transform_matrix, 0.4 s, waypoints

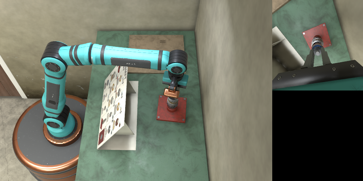R 759 -77 178, 0 0 -100, 97 -24 0, 23. Base. Camera 653 -892 1399, -5 55 -83, 100 4 -4
matrix: 0.241 0.971 0.000 0.759 0.971 -0.241 -0.003 -0.077 -0.003 0.000 -1.000 0.178; gripper: 0.023
base: 0.000 0.000 0.000

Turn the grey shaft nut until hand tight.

matrix: 0.803 0.595 -0.002 0.758 0.595 -0.803 -0.001 -0.076 -0.003 0.000 -1.000 0.178; gripper: 0.000
